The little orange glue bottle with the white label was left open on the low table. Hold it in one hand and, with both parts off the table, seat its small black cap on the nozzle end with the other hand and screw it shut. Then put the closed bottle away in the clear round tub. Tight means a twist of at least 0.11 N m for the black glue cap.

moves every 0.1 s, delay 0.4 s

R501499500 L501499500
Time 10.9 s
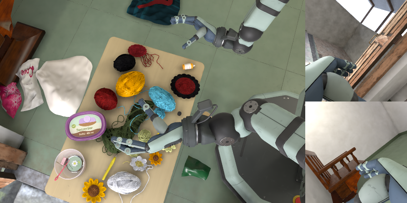C572 R522702373406504468467491594081t513490603i518589604m503590605r489590602e593639386 L487651289418507557557495582080t513510603i518411604m503411605r489410602e581610251

hold
Li501500500r500509501
Lm501500500r500536496
Li502500500m502500500r502554473
Lr502545457
Lr502522462
Lr501504480
Lr500501493
Lr500500496
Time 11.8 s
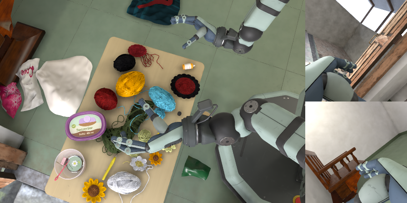C572 R522702373406504467467491594081t513490603i518589604m503590605r489590602e593639386 L487651289418507557557495582080t513510603i519411604m504411605r489446597e581610251

Lr500499496
Ri501500500r500491501
Rm501500500r500464495 Lr500499499
Ri502500500m502500500r502446473
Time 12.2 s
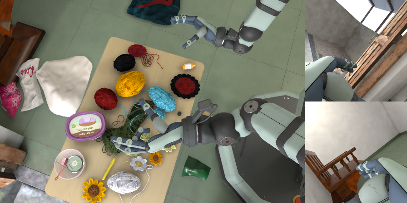C572 R522702373406504467467491594081t513490603i518589604m503590605r489590602e593639386 L487651289418507557557495582080t513511603i520411604m505411605r492467559e581610251

Rr502456456
Rr502479460
hold
hold
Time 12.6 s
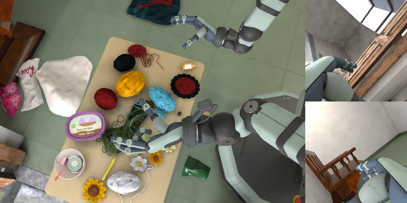C572 R522702373406504467467491594081t513490603i518589604m503590605r489577603e593639386 L487651289418507557557495582080t513511603i520411604m505411605r492466555e581610251

R500500500i500499501r500500497 L501501500i500501501
R500501504503501498500t500503501i500494501m500496500 L504506505497504501500t500496501i500506501m500504500
R501502509506501494500t500507501i500490501m500493500 L507512512493508502500t500493501i500510501m500507500
R501504515509502491500t500510501i500489500m500490500 L512519520488512504500t500490501i500511500m500510500
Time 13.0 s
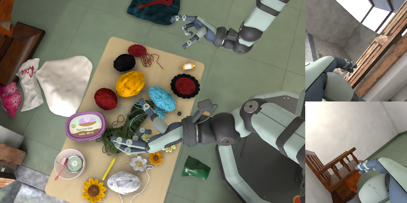C572 R522702373406504468467491594081t513489603i520589604m505590605r491533558e593639386 L487651289418507557557495582080t513511603i520411604m505411605r491466556e581610251

R501506519511503488500t500511500m500489500 L515525527484515505500t500490500m500511500
R501508524513504486500t500511500i500494499m500489500 L517531533481519506500t500489500i500506499m500511500
R502508526515503485500t500511500i500493500m500489500e491483451 L519534536480521506500t500489500i500507500m500511500
R503508526516502484500t500511500i500490500m500489500e486488436 L519535535480521506500t500493500i500510500m500511500
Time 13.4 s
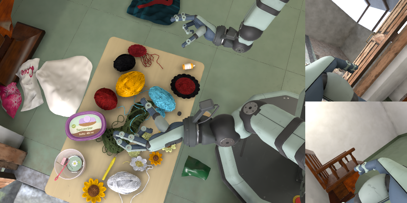C572 R522702375405507468468489594081t513491604i520584606m505588605r491533556e593637385 L488653291420508560560499580080t513509604i520416606m505413605r491466556e580610251

R503507525515502484500t500505500i500495500m500495500e489494446 L519534534481520506500t500494500i500505500m500505500
R504506522513501485500t500504500i500495500m500495500e496498472 L517531531482518506500t500496500i500505500m500505500
R505506519511499487500t500499500i501500500m500499500e501498493 L516527529484517505500t500496500m500502500
R506506517510497487500t500506499i500496499m500496499e503498503 L516525529484516505500t500495500i500503500m500503500
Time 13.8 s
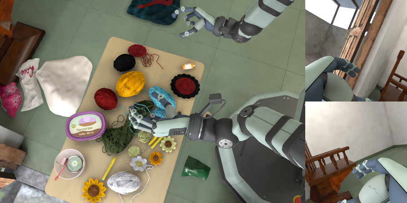C572 R523707385408533477468478592055t513506604i520573605m505573605r491533555e592631372 L496667305438520576578524557054t513494604i520427605m505427605r491466556e575612256

R507507517511496486500t500501500i500499500m500499500e501499503 L516526531483517505500t499500500i500501500m500501500e485510516
R508507517512494485500t500502500m500499500 L518529535481519505500t500499500
R509508516512492484500t500510499i500495500m500495499r500501499 L518531537480521506500
R510507516512490484500t500501500i500499500m500499500r500501500 L519532540480522507500
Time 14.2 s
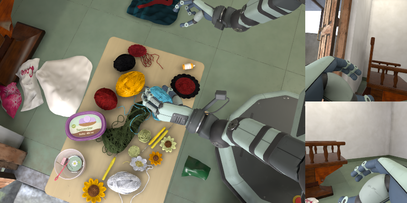C572 R524710395418555486463467587042t513512605i520566605m505566605r491533555e589629358 L504681318457537583587542526040t513488604i520435605m505435605r491466556e568616255

R511507515512488485500m500501500 L520534541479522506500
R513506512512486486500r500500501 L520534541479522506500
R513505510512485488500 L520534540479522506500
R512504508512484489500i500501500 L521535540479522507500e498516528
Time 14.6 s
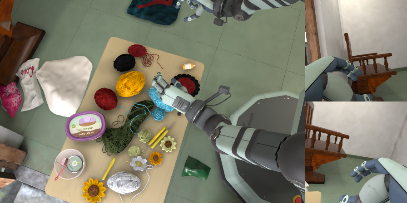C572 R527714401430571490451463579038t513514604i520565605m505564605r491533555e589629359 L510693330473553580586551496038t512487604i520436605m505436605r491466556e562621264

R512503507511482490500 L521536540478522507500e491519519
R512502505511481492500 L520535540478522506500e487522515
R512501503511481494500 L520535540479521506500e487525517
R511501502510480495500 L521535540479521507500e489529521
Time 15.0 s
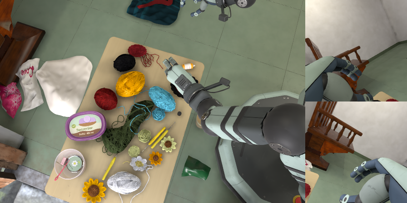C572 R533717407449586493431463562036t513515604i520563605m505564605r491534555e590629365 L519708347490574567573551454037t513486604i520436605m505436605r491466556e561627279

R510500501509481496500 L519531537481519506500e492530523
R508500501508484497500 L516527531484516505500e495529522
R507499500506488498500 L513521523488512504500e497525518
R505499500504491499500 L510515517491509503500e498521513
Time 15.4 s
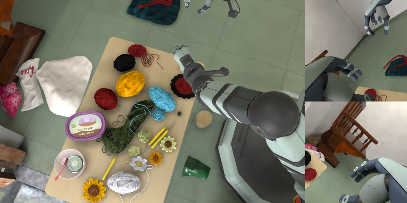C572 R539719410463593498412466532037t513515604i520564605m505564605r491534556e593630372 L530726365501592538543534417037t513486604i520436605m505436605r491466556e557636287

R503499500502495499500 L506507509495505502500e499513508
L502502503498502501500
hold
hold
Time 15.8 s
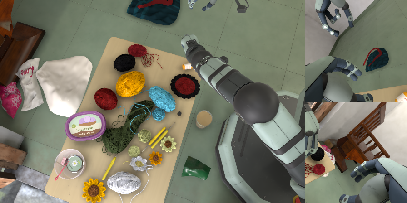C572 R542719411468595500405468507037t513515604i520564605m505564605r491534556e594631378 L537738378499599515519515403037t513486604i520436605m505436605r491466556e555647296

hold
hold
hold
L500499498
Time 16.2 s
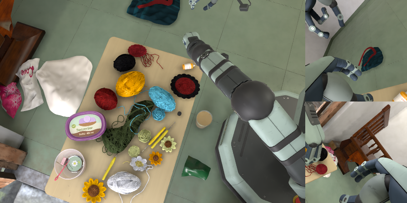C572 R543719411469595501405469502037t513515604i520564605m505564605r491534556e595631378 L538741381498599510514510402037t513486604i520436605m505436605r491466556e555650298

R501498499
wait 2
R500499499
R500501499
R500505499e499507501 L501504500e499507500
R500512499e499514500 L501512500e499515500
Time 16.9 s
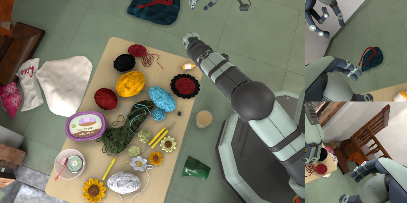C572 R543719411469595500405469502037t513515604i520564605m505564605r491534556e595631378 L538740380498599510514511402037t513486604i520436605m505436605r491466556e555650297

R500519499e499521501 L500520499e499522501
R501525499e498525503 L500525499e499525502
R501525499e498525503 L501525499e499526502
R500523499e498524502 L501523499e499525501
R500519500e499522501 L500520499e499523500
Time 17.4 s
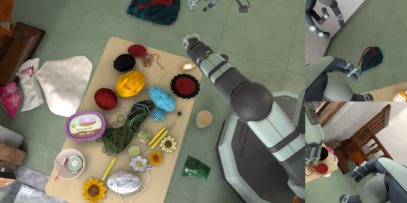C572 R543722411469595501405469502037t513515604i520564605m505564605r491534556e595634378 L538743381498599510514510402037t513486604i520436605m505436605r491466556e554653297

R500518500e500521500 L500519500e500522500
R501519499e500522500 L500519500e500522500
R501520499e499523500 L500520499e500522500
R500520499e499523501 L500520499e500523500
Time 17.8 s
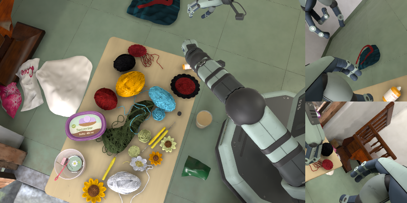C572 R543733411469595500405469502037t513515604i520564605m505564605r491534556e594644379 L539754380498599510514510402037t513486604i520436605m505436605r491466556e554663298

R500518500e500521499 L500518499e500521500
R500512500e501517498 L501512500e501517499
hold
R501500499 L500500499
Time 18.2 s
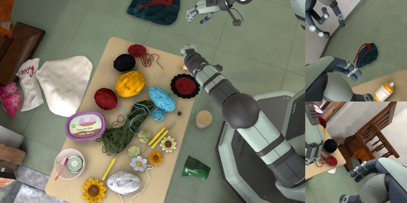C572 R543741411469595500405469502037t513515604i520564605m505564605r491534556e594652379 L538763381498599510514511402037t513486604i520436605m505436605r491466556e554672298

hold
hold
hold
L502503500
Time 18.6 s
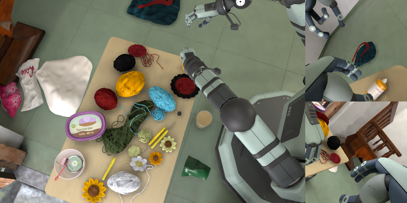C572 R543747411469595500405469502037t513515604i520564605m505564605r491534556e595659378 L539768381498599510514510402037t513486604i520436605m505436605r491466556e555678297

L504507500500501500500e495509500
L504513499e490514498
L503515499500501499500e489516497
L502515499e490517499
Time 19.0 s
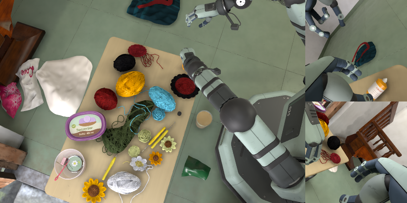C572 R543747411469595500405469502037t513515604i520564605m505564605r491534556e595659378 L538768380498599510514511402037t513486604i520436605m505436605r491466556e554678297

L501514499e492515499
L500511499e494513500
L500507500e495510498
L501503500
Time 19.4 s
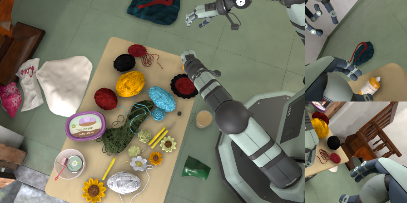C572 R543747411469595501405469502037t513515604i520564605m505564605r491534556e595659378 L540773380499599510513510401037t513486604i520436605m505436605r491466556e551682297

hold
hold
L500500499
hold
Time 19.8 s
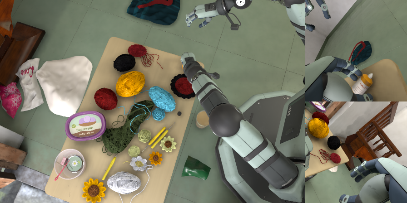C572 R543747411469595500405469502037t513515604i520564605m505564605r491534556e595659378 L540778380499599510513510401037t513486604i520436605m505436605r491466556e549687296

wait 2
Lt500497500i500504500m500504500
Lt500495500i500505500m500505500
Li500505500m500505500
L500500500t500495500i500505500m500505500
Lt500496500i500505500m500505500
Lt500496500i500505500m500505500
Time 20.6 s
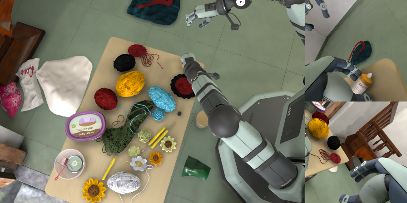C572 R543747411469595501405469502037t513515604i520564605m505564605r491534556e595659378 L540778380499599510513510401036t513486604i520436605m505436605r491466556e548688296

Lt500496500i500505500m500505500
Lt500495500i500505500m500505500
Lt499500500i500502500m500505500
Lt500490497i500504498m500504498r500500499
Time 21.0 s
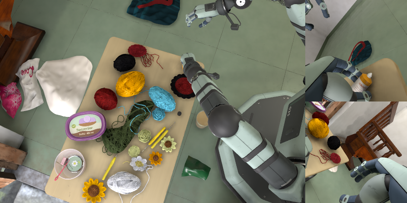C572 R543747411469595501405469502037t513515604i520564605m505564605r491534556e595659378 L540778380499599510513510401026t513481605i520442605m505442605r491466556e548688296

Lt501481494i499509497m500507496r500500497
Lt503473490i498512496m499510494
Lm499511495
Lt503475491i498513496m499512495r500500498
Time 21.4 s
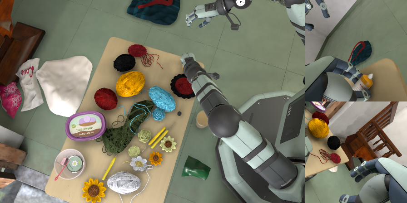C572 R543747411469595500405469502037t513515604i520564605m505564605r491534556e595659378 L540778381499599510513510401019t513479605i520447606m505448606r491466556e548688296

Li498513495r500500498
Lr500500498
hold
Lr500500498
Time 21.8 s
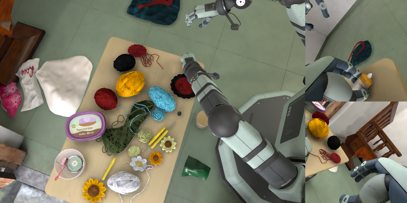C572 R543747411469595500405469502037t513515604i520564605m505564605r491534556e595659378 L540778380499599510513510401016t513476604i519448605m505448605r492466553e548688296

hold
hold
L501498500m500511495r500499498
hold
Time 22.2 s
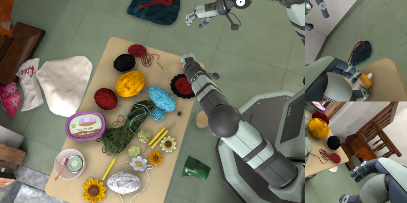C572 R543747411469595500405469502037t513515604i520564605m505564605r491534556e595659378 L540778380499599510513510401015t513477604i519448605m504448605r492466550e548688296

hold
L500499499
Lt502481494i499509497m500508497r500499499
Lt500493498i500503499m500503499r500499500
Lt500501500i500499500m500499500r500500501
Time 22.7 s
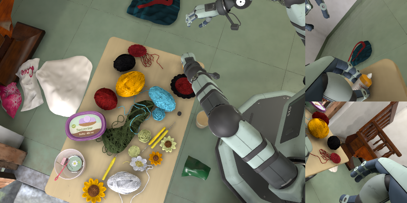C572 R543747411469595500405469502037t513515604i520564605m505564605r491534556e595659378 L540778381499599510513510401015t513477604i519448605m505448605r491465548e549688296

Lr500501501
Li500499500
Lt500500499m500499500
Lt500502500i500498500m500498500
Lm500498500
hold
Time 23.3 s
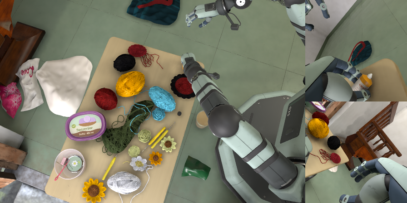C572 R543747411469595500405469502037t513515604i520564605m505564605r491534556e595659378 L540778380499599510513510401019t513479604i519447605m505447605r492465548e549688296

L500498499t500499500i500499500m500498500r500500501
Li500499500r500501504
L500498499t500498500r500501505
Li501499500r500501505
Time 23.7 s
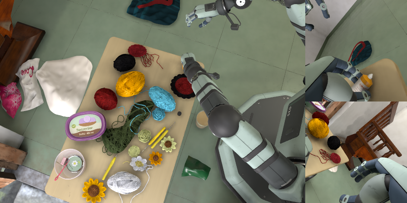C572 R543747411469595500405469502037t513515604i520564605m505564605r491534556e595659378 L540778380499599510513510401022t513480604i519445605m505445605r491465548e549688296

Lr500500503
L500499499r500500502
hold
Lt500498500i500502500m500502500r500500501
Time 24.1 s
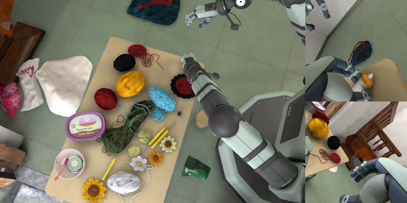C572 R543747411469595500405469502037t513515604i520564605m505564605r491534556e595659378 L540778380499599510513510401023t513480604i519444605m505443605r492466551e548687296

Lt500495500i500505500m500505500
Li500505500
Lt500499500i500501500m500501500
Lt501490497i499504498m500504498r500500499
Lt502480493i498509497m500508496r500500498
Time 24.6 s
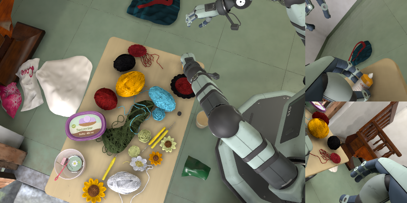C572 R543747411469595500405469502037t513515604i520564605m505564605r491534556e595659378 L540778380499599510513510401021t513478604i520444605m505444605r492466555e548687296

Lt503474490i498512496m500511495
Lt502476491m500511495r500500498
Li498514495m499512494r500500498
Lr500500498
Lm499512495r500500498
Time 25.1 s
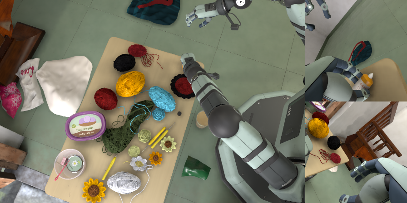C572 R543747411469595500405469502037t513515604i520564605m505564605r491534556e595659378 L540778380499599510513510401018t513477604i520445605m505446605r492466555e548687296

hold
Lt502476491i499513496r500500498
hold
Lr500499498
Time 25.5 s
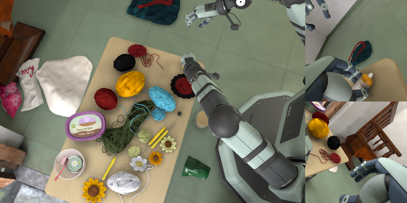C572 R543747411469595500405469502037t513515604i520564605m505564605r491534556e595659378 L540778380499599510513510401016t513475604i520446605m505446605r492466552e548687296

hold
L500494499
L501488499r500499499
L501480500
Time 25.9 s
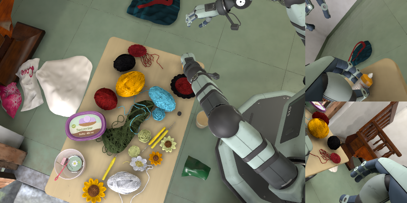C572 R543747411469595500405469502037t513515604i520564605m505564605r491534556e595659378 L540778380499599510513510401016t513475604i520446605m505446605r492466550e548687296

L501475500
L499470499
R500499498 L498469498500500499500r500499499
R498500490501496499500 L494470494500498495500
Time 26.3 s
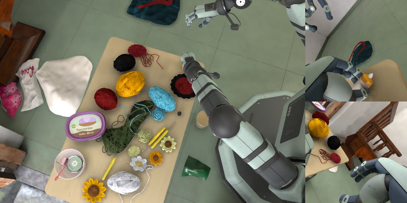C572 R543747411469595500405469502037t513515604i520564605m505564605r491534556e595659378 L540775380499599510513510401016t512475604i520446605m505446605r492465548e549686295

R497502480502492498500 L489473489500496491500
R495504468502487497500 L483479484499494487500
R493505458502484496500 L480484481499493485500
R491506449503480495500 L479490480499492484500
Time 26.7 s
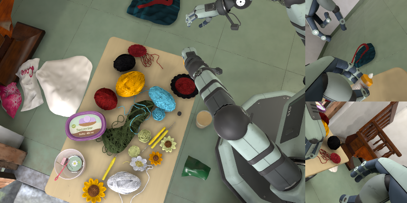C572 R543747411469595500405469502037t513515604i520564605m505564605r491534556e595659378 L540766380499599510513510401016t512475604i520446605m505446605r491465548e550678292

R490507444503478495500 L479494479499492484500
R490508443503478495500 L479497480499493484500
R490508443504478495500 L479499480499493484500
R490507443504477494500e496500479 L479500480499493484500
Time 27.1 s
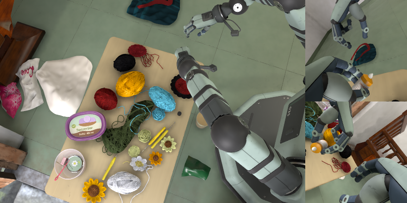C572 R541749398473596498405473485037t513515604i520564605m505564605r491534556e592659373 L533755374516598509522506403016t512475604i520446605m505446605r491464547e546675284

R490507443503477494500e501496490 L479501480500492484500
R490508442502477495500e501498496 L480500481500492484500t507475490i498510496
R490509443503478495500e498502497 L479501480499493484500i498507497m500513494
R490510443504478495500e495506498 L479502480499493484500
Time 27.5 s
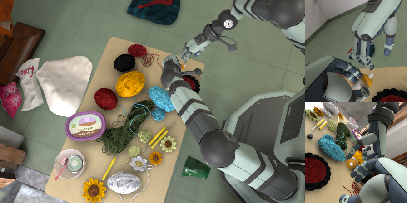C572 R537752378481598496411481458037t513515604i520564605m505564605r491534556e587660360 L526753367534593510532499405016t512475604i520446605m505446605r491464547e540679276

R490511445504478495500e490510499 L480501480499492485500
R492514453503482495500e486516499 L482501482499493487500t502478491i498511496
R494516464502486497500e485518499 L485501485499495488500
R497518480501492498500e488518503 L489501489499496491500
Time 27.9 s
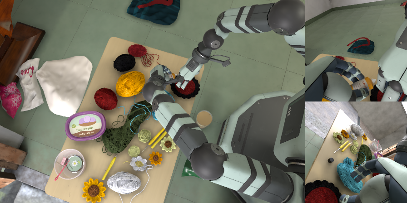C572 R532757351492600497432492427037t513515604i520564605m505564605r491534556e587659357 L516754358556581514541487410014t512474604i520448605m505446605r491464547e535687270

R499517493e490515506 L493500492500497494500
R500511499 L497499496500498497500
hold
hold
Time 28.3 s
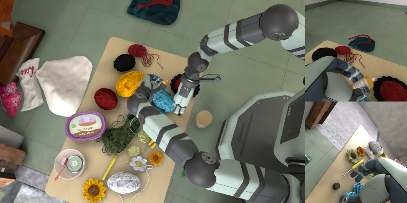C572 R529763331499600500454500411037t513515604i520564605m505564605r491534556e582664356 L509754350570569519546477414014t514474604i519447605m505446605r491464547e532694266

hold
Lt501479492
hold
R501500501 L501499501
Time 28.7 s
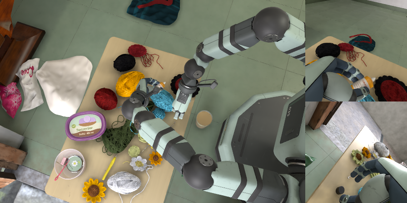C572 R528768329500600501456501410037t513515604i520564605m505564605r491534556e580668357 L506754348573565521548474416014t514474604i519447605m505446605r491464547e531696265

hold
hold
hold
R499502501
R497507501 Lt500478492i499510497
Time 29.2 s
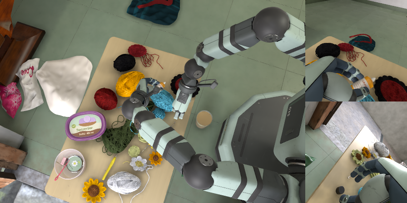C572 R528768329500600501456501410037t513515604i520564605m505564605r491534556e580668357 L507754348573565521547474416014t514474604i519448605m505446605r491464547e531696265

R497512501
R497515501499500501500
R498516500
R500514500
R501510500
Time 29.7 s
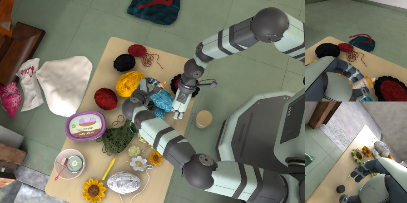C572 R528770329500600500456500410037t513515604i520564605m505564605r491534556e579669358 L507754349573565521547474416014t513474604i519448605m505446605r491464547e531696265

R501507500 Lt503478491m499514493
R500504500
hold
hold
